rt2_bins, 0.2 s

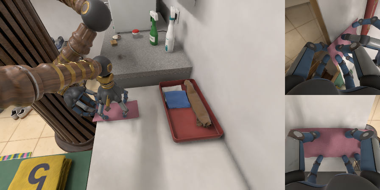R 520 -91 840, 0 1 -100, -94 34 0, 114, tips 0 -67 179, 67 0 179, 0 67 179, -67 0 179. L 405 -119 825, 77 6 -64, 39 74 54, 34, tips 0 27 177, 26 0 176, 0 -26 177, -26 0 177. Base. Camera 834 -444 1419, -26 62 -74, 94 33 -5

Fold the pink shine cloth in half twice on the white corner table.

0 128 128 128 128 128 128 106 128 128 128 128 128 128 128 128 128 128 128 128 127 129 130 128 128 128 224 128 122 124 119 128 123 128 136 123 137 128 123 128 128 128
